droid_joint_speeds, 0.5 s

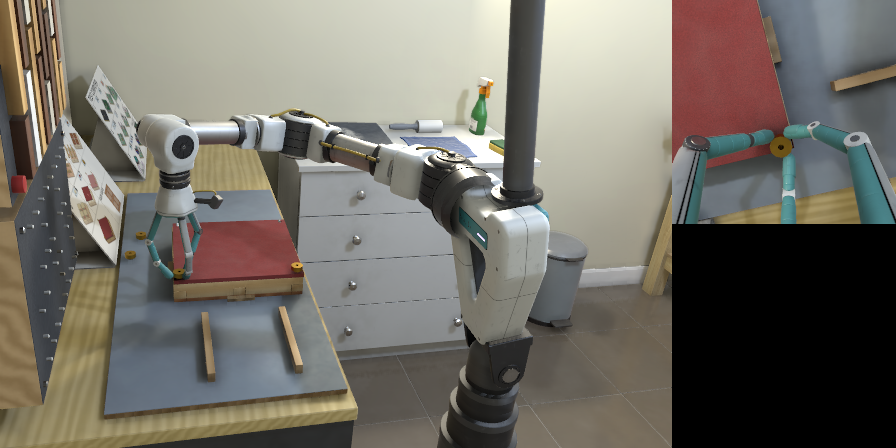R joints 100 53 -83 83 -90 99 165, 610 -288 79, -1 0 -100, 70 71 -1, 24, tips 0 -20 199, 16 -3 198, -12 14 199. Torso joints 238. Base. Camera 625 943 784, -25 -87 -43, -97 24 7

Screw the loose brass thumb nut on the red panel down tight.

[0.00, 0.00, 0.00, 0.00, 0.00, 0.00, 0.00, 0.78, 0.000, -0.011, 0.003, 0.015, 0.027, 0.005, -0.016, -0.003, 0.000, 0.000, 0.000, 0.000, 0.000]
